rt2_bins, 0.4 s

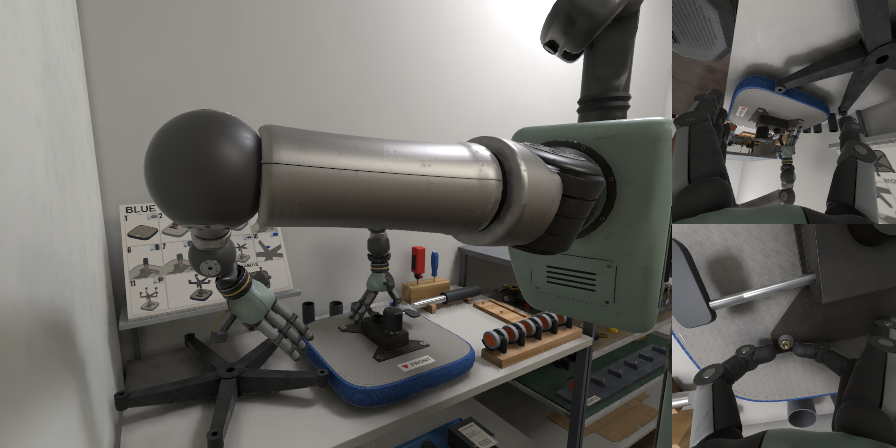R 623 -203 70, -11 5 -99, 46 89 -1, 16, tips 0 -17 128, 23 99 133, 0 17 131, -23 98 133. L 523 291 223, 7 -54 -84, 99 13 0, 126, tips 0 76 145, 23 -74 147, 0 -74 147, -23 -74 147. Base. Camera -57 690 568, 69 -70 -17, -71 -70 -2

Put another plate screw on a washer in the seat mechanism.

0 115 105 141 126 127 119 223 128 128 128 128 129 127 128 128 128 128 128 127 128 128 128 128 128 128 0 128 128 128 128 128 128 128 128 128 128 128 128 128 128 128
